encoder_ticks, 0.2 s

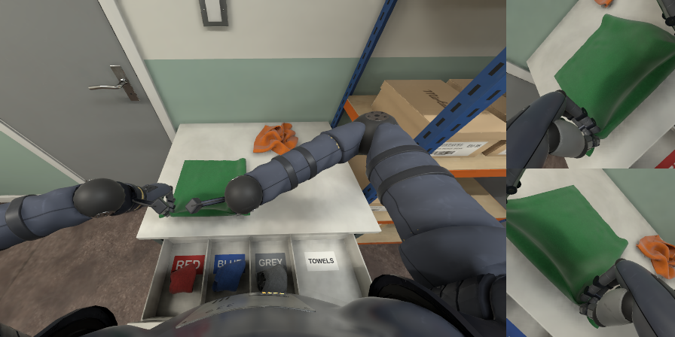R joints 83 15 -101 127 -130 91 -74, 354 22 860, -17 -3 -99, 98 14 -17, 0, tips 16 38 125, 22 53 126, 6 51 126, -12 47 121, -28 49 109. L joints 70 76 -89 141 49 -66 57, 367 236 860, -16 5 -99, -95 26 17, 0, tips 12 -39 125, 20 -52 126, 5 -52 126, -13 -47 121, -27 -49 110. Torso joints 651. Base. Head -5 52. Camera 125 -6 1356, 61 -5 -79, -9 -100 0
2994,2220,894,3496,574,3087,1210,0,16,38,125,22,53,126,6,51,126,-12,47,121,-28,49,109,2840,2913,1037,3654,2609,1294,2701,0,12,-39,125,20,-52,126,5,-52,126,-13,-47,121,-27,-49,110,651,0,0,2048,1991,2639

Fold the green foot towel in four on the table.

2979,2219,882,3495,570,3082,1214,0,20,77,105,19,32,116,5,38,120,-12,47,121,-28,50,109,2835,2903,1015,3655,2595,1288,2714,0,20,-79,104,19,-31,116,5,-40,119,-13,-47,122,-27,-49,110,651,0,0,2048,1992,2639
